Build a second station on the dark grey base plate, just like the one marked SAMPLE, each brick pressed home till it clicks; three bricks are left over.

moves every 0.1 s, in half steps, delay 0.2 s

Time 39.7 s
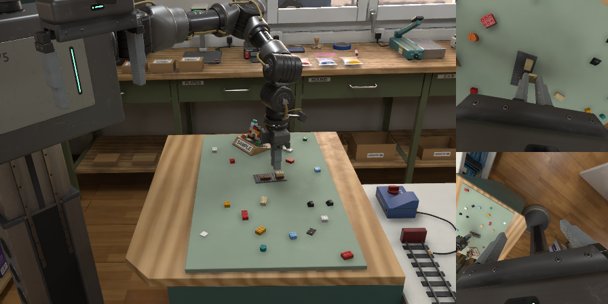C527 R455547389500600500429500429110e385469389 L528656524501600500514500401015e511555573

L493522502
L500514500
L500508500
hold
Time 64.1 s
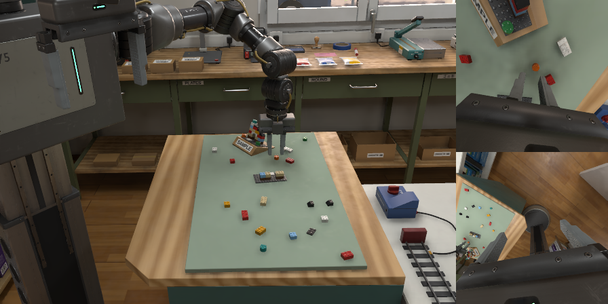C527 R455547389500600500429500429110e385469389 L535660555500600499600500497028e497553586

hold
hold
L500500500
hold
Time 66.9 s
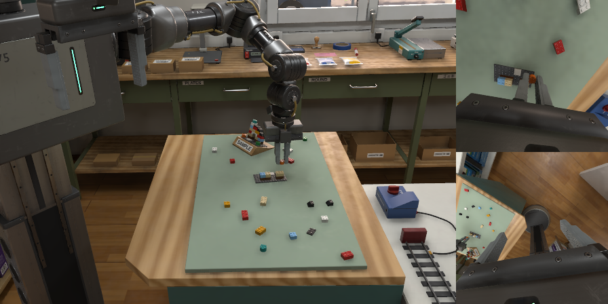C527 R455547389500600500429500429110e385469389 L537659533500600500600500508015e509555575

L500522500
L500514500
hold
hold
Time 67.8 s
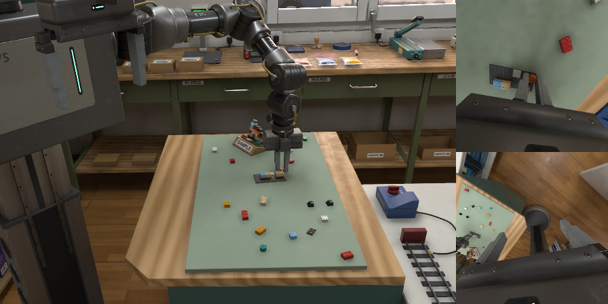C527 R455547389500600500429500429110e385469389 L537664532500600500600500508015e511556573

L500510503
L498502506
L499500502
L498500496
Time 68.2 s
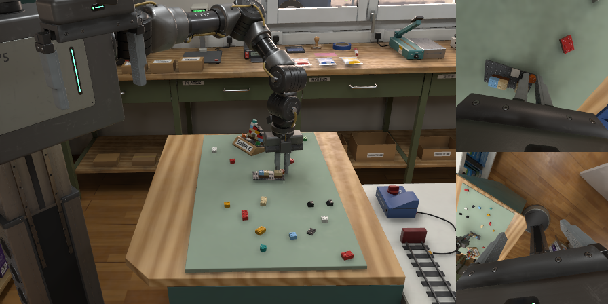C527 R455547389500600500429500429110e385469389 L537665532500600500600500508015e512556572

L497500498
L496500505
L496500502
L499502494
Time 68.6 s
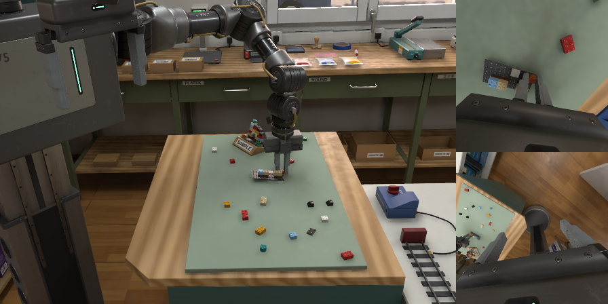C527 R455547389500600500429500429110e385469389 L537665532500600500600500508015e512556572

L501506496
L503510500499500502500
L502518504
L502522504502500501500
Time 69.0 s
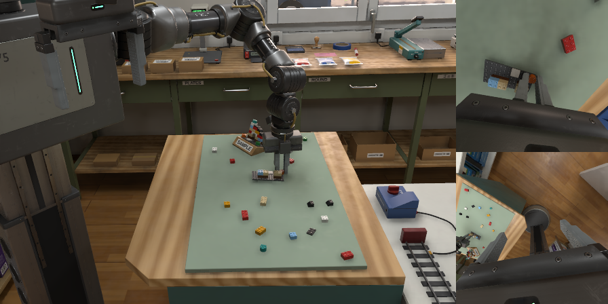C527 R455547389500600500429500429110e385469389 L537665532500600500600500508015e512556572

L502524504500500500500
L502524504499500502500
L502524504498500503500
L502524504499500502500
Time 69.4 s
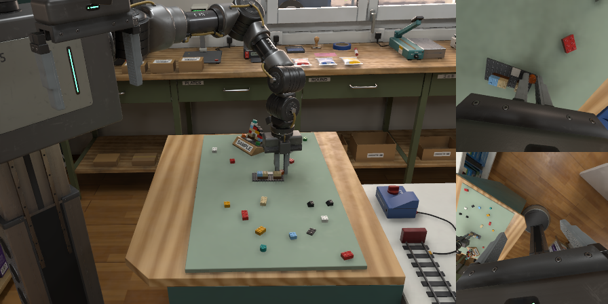C527 R454547389500600500429500429110e385469389 L536665532500600499600500508015e512556571

hold
hold
L500514503501514498500
L499504502504524498500
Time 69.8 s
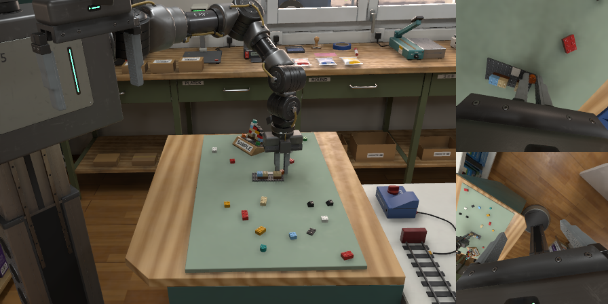C527 R454547389500600500429500429110e385469389 L537665532499600498600501508015e512556572

L497502500503522500500
L494500498
L494502501
L495502504
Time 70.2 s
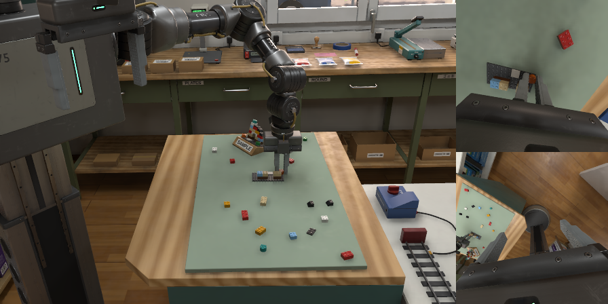C527 R455547389500600500429500429110e385469389 L536665532499600500600500497015e511556572

L499502502
L501502496
L504502498
L503502502
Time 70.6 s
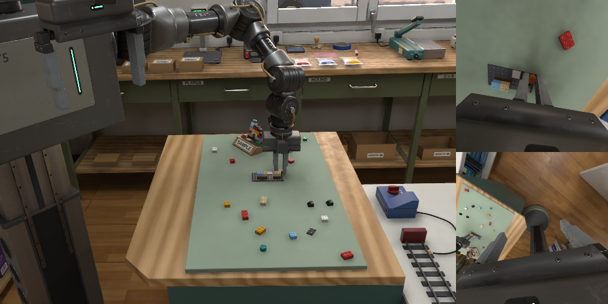C527 R455547389500600500429500429110e385469389 L536665532500600500600500496015e511556572

L504502501
L502504497
L501510496
L500516497
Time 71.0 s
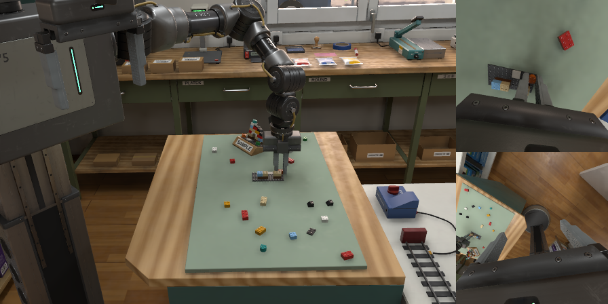C527 R455547389500600500429500429110e385469389 L536665532499600500600501496015e511556572

L500524497502500501500
L500530497504500501500
L500530497502500501500
L500530497496500499500
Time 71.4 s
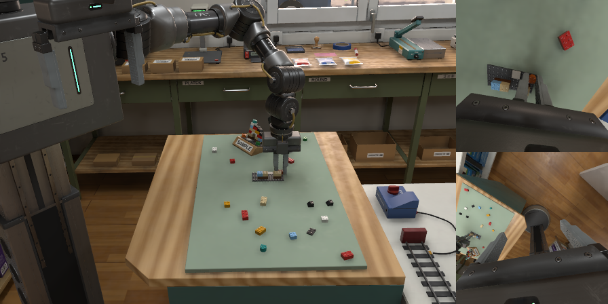C527 R454547389500600500429500429110e385469389 L536665532500600501600500497015e512556572

L500530497492500501500
L500530497489500504500
L500530497494500508500
L500530497500500507500
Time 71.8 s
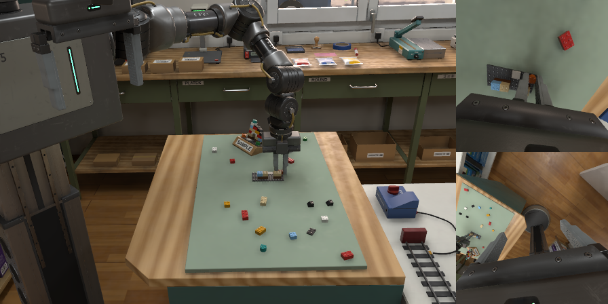C527 R454547389500600500429500429110e386469389 L536665532501600499600499497015e511556572

L501530498502500504500
L500530497502500501500
hold
hold
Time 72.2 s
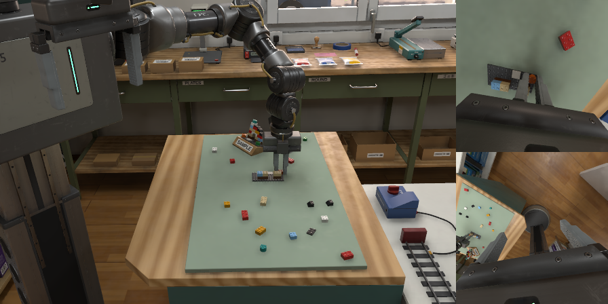C527 R454547389500600500429500429110e385469389 L536665532499600499600501497015e512556572

hold
hold
L500516500500500500500
L500502500500500500515
L500500500500500500507
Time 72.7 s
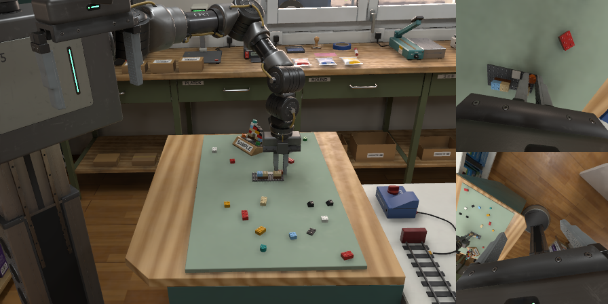C527 R454547389500600500429500429110e385469389 L536665532500600500600500497015e512556572

L500500500
hold
L497498500
L498486499
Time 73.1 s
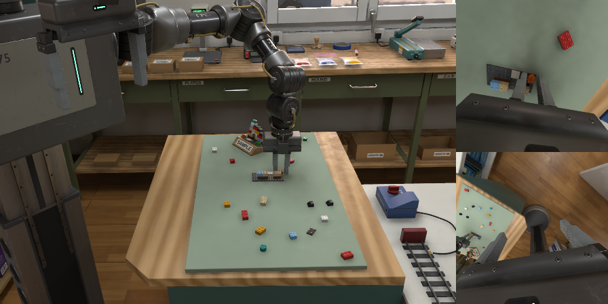C527 R455547389500600500429500429110e385469389 L536665532500600500600500497022e511556572

L502474501500500500506
L506460509500498500500
L511454523500496500500
L521456545500494500500
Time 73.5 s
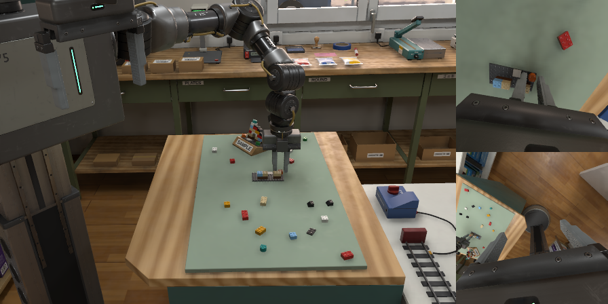C527 R455547389500600500429500429110e385469389 L536663532500600500600500497022e510556573

L532468568500490500500
L547482594500486500500
L557492614500482500500
L561504627500482500500
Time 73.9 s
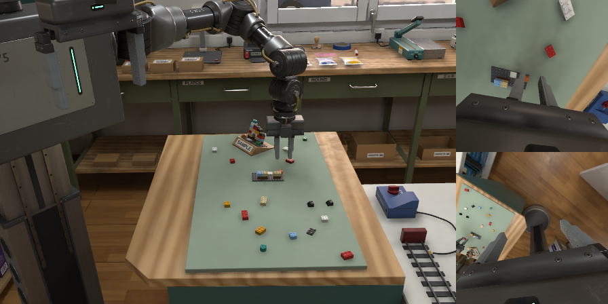C527 R455547389500600500429500429110e385469389 L540655540500600500600500501028e505553579

L563510631500480500500
L561518630501480498500
L562524625501482498500
L552528608501484498500
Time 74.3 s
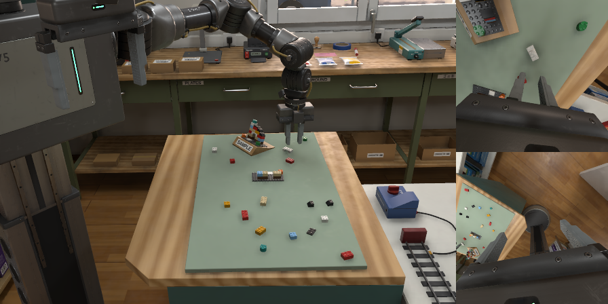C527 R455547389500600500429500429110e385469389 L551655564499600499599501513028e503552581

L545526588503488500500
L531520563503492500500
L519514539501494498500
L507508518
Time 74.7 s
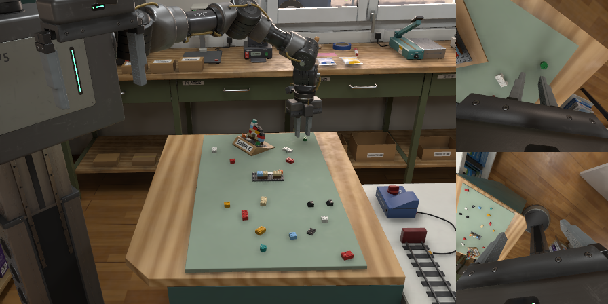C527 R455547389500600500429500429110e385469389 L562659585500600499597501524028e510556574

hold
L500502500
hold
hold
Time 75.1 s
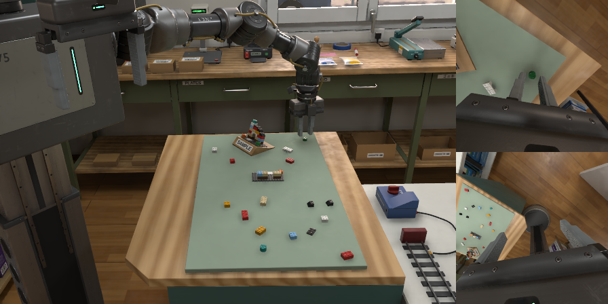C527 R455547389500600500429500429110e385469389 L565661591500600499596500527028e513559571

hold
hold
hold
hold
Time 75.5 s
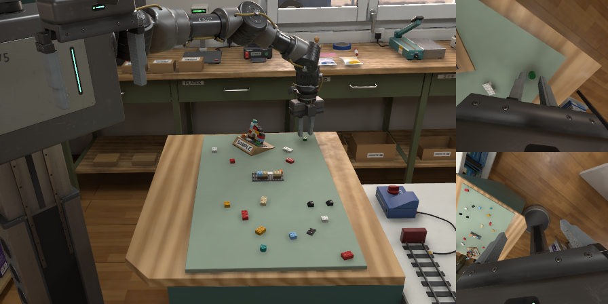C527 R455547389500600500429500429110e385469389 L565661591500600500596500527028e513559571

L500508500
L501516498
L501520498502500501500
L498518499
L498512499
L499506502500498500479
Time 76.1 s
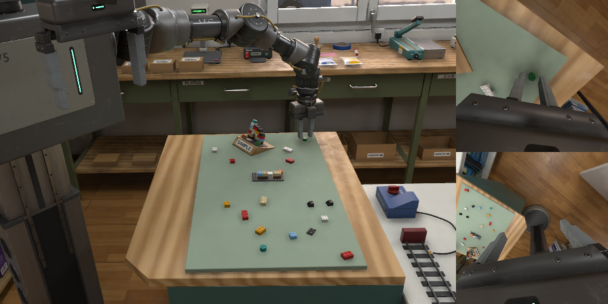C527 R455547389500600500429500429110e385469389 L565664590500600500596500527028e513561569

L500502500
hold
hold
L500496500
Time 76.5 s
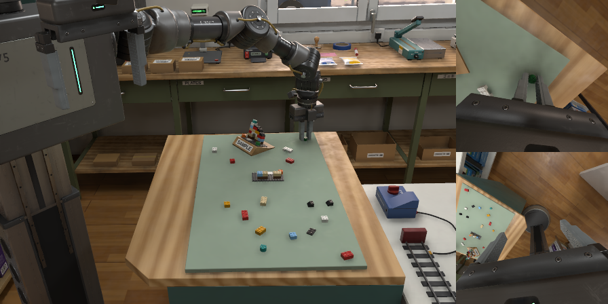C527 R455547389500600500429500429110e385469389 L565666591500600500596500528015e514562568

L500480497
L494462491500502500500
L479458477500504500500
L462466460500508500500
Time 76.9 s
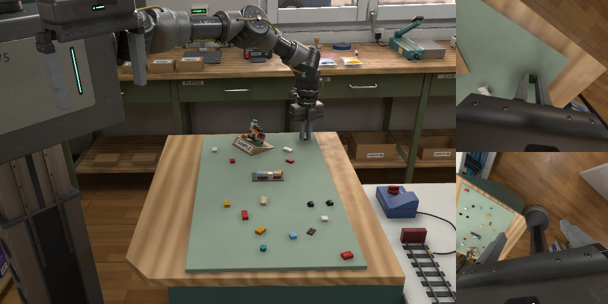C527 R455547389500600500429500429110e385469389 L565665590500600500596500528015e514561569

L443482436500512500500e446472552
L429492415500514500500e442480554
L414500397499516502500e444490546
L406500391499518502500e455492537
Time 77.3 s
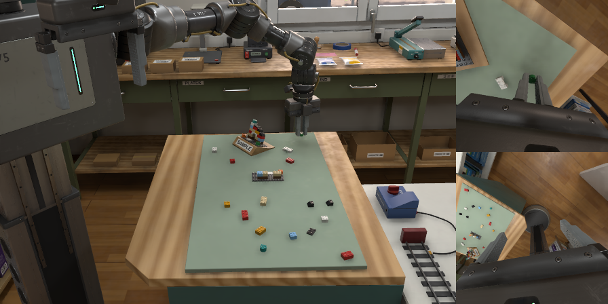C527 R455547389500600500429500429110e385469389 L557658581500600501598499522015e503553581

L402500383499520502500
L404500384499520502500
L404500387499520502500
L406502391499518502500
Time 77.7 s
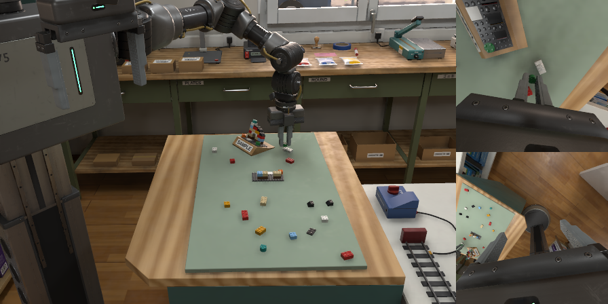C527 R455547389500600500429500429110e385469389 L541658563501600501599499511015e497552586

L417502404499516502500
L432502420498512503500
L450510443498510503500
L467518463499506502500
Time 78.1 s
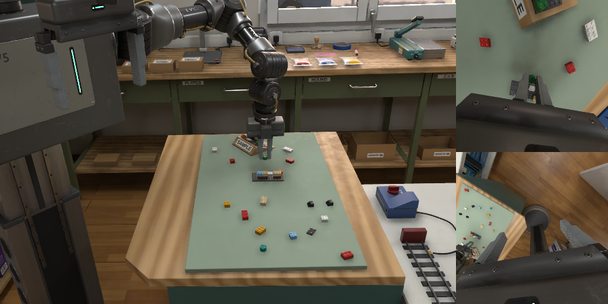C527 R455547389500600500429500429110e385469389 L523658542501600501600499499015e499552584

L485524484
L495524494
L500518500
L500510500
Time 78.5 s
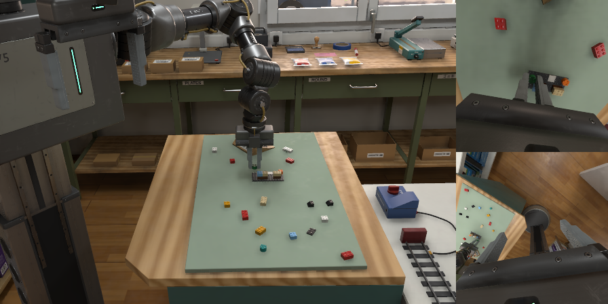C527 R455547389500600500429500429110e385469389 L516661534500600500600500494015e504553580

hold
hold
hold
hold
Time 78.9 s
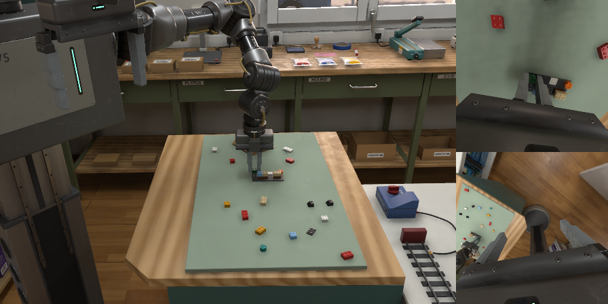C527 R455547389500600500429500429110e385469389 L516663534500600500600500494015e505554579

hold
L500508497500498500500
L498514496500496500500
L497510500
L499502504
L500502500
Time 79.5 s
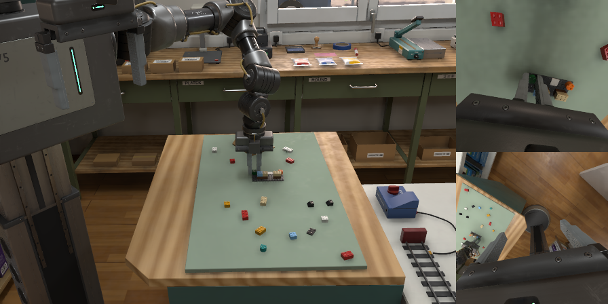C527 R455547389500600500429500429110e385469389 L516665533500600500600500496015e506554578

L502502497
L503502500
L504502505
L503502502
